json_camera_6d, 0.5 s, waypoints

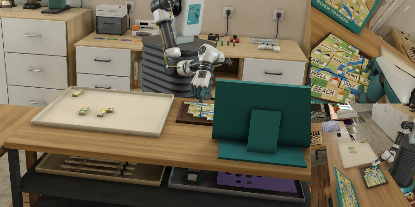R 210 -7 1920, -1 94 35, -34 32 -89, 23, tips 16 20 106, 16 73 108, 6 43 74, -10 40 66, -21 39 59. Base. Camera 708, 3 -94 -35
{"arm": {"position": [0.210, -0.007, 1.920], "rotation": [0.942, 0.129, -0.310, -0.335, 0.322, -0.885], "gripper": 0.023, "thumb": [0.016, 0.020, 0.106], "index": [0.016, 0.073, 0.108], "middle": [0.006, 0.043, 0.074], "ring": [-0.010, 0.040, 0.066], "little": [-0.021, 0.039, 0.059]}, "base": [0.000, 0.000, 0.000]}

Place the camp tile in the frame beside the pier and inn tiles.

{"arm": {"position": [0.164, 0.006, 1.867], "rotation": [0.567, 0.304, -0.766, -0.823, 0.174, -0.541], "gripper": 0.023, "thumb": [0.016, 0.020, 0.106], "index": [0.016, 0.073, 0.108], "middle": [0.006, 0.044, 0.074], "ring": [-0.010, 0.040, 0.065], "little": [-0.021, 0.039, 0.059]}, "base": [0.000, 0.000, 0.000]}
